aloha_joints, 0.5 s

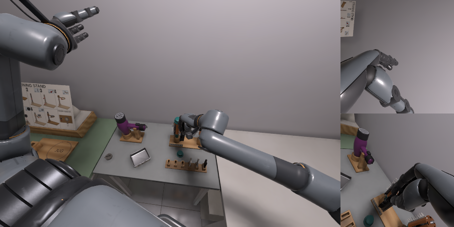R joints 58 34 -72 114 39 -55 47, 478 142 277, 0 15 -99, 62 77 12, 1, tips 16 38 123, 24 57 124, 6 55 125, -13 42 57. L joints -8 59 65 136 -142 82 -40, 428 478 703, 98 1 17, -4 -95 32, 96, tips 17 13 122, 29 -106 123, 6 -107 125, -18 -107 121. Torso joints 801. Base. Camera 123 36 759, 64 32 -70, 44 -90 0
[-0.134, 1.030, 1.129, 2.377, -2.474, 1.439, -0.704, 1.00, 0.017, 0.013, 0.122, 0.029, -0.106, 0.123, 0.006, -0.107, 0.125, -0.018, -0.107, 0.121, 1.013, 0.591, -1.254, 1.991, 0.676, -0.952, 0.819, 0.01, 0.016, 0.038, 0.123, 0.024, 0.057, 0.124, 0.006, 0.055, 0.125, -0.013, 0.042, 0.057, 0.801, 0.000, 0.000, 0.000]

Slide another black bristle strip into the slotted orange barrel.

[-0.134, 1.031, 1.129, 2.377, -2.474, 1.439, -0.704, 1.00, 0.017, 0.013, 0.122, 0.029, -0.106, 0.124, 0.006, -0.107, 0.125, -0.018, -0.107, 0.121, 1.048, 0.478, -1.162, 1.933, 0.440, -1.417, 1.356, 0.00, 0.017, 0.046, 0.121, 0.024, 0.053, 0.123, 0.006, 0.051, 0.123, -0.013, 0.042, 0.057, 0.801, 0.000, 0.000, 0.000]
